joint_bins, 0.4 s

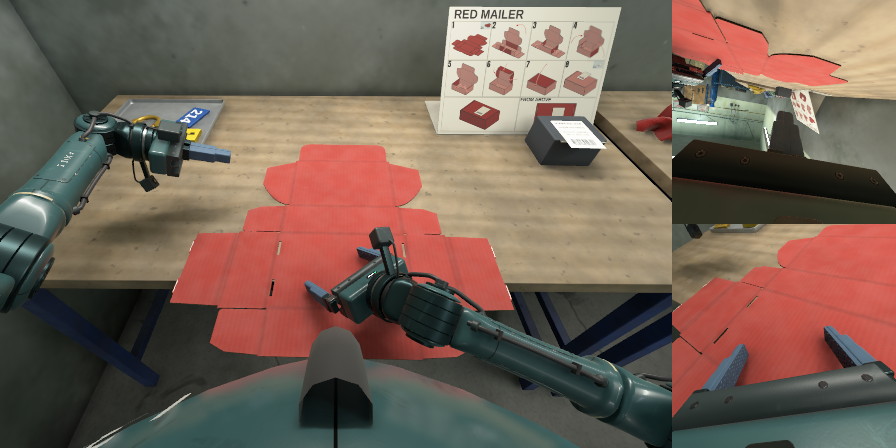R joints 23 34 -62 122 3 -52 39, 421 -5 798, 66 52 -54, 62 -78 1, 106. L joints 60 28 -33 33 -67 87 -93, 627 221 890, 16 -93 -32, 99 16 2, 0. Torso joints 339. Base. Head 0 48. Camera 108 0 1265, 67 0 -74, 0 -100 0

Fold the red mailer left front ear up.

100 125 133 124 61 156 135 247 135 119 126 110 126 128 120 0 128 128 128 128 128 128
